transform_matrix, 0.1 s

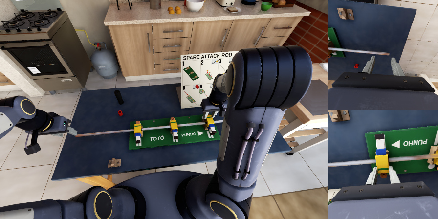R 400 -289 61, 0 0 -100, 1 100 0, 31. L 345 354 140, 21 0 -98, 1 100 0, 46. Base. Camera 45 -9 637, 59 -8 -80, -13 -99 0
right matrix: -1.000 0.012 0.004 0.400 0.012 1.000 -0.001 -0.289 -0.004 -0.001 -1.000 0.061; gripper: 0.031
left matrix: -0.978 0.007 0.207 0.345 0.006 1.000 -0.003 0.354 -0.207 -0.002 -0.978 0.140; gripper: 0.046
base: 0.000 0.000 0.000

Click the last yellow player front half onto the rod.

right matrix: -1.000 0.009 0.004 0.401 0.009 1.000 -0.001 -0.287 -0.004 -0.001 -1.000 0.061; gripper: 0.000
left matrix: -0.978 0.007 0.207 0.345 0.006 1.000 -0.004 0.354 -0.207 -0.002 -0.978 0.140
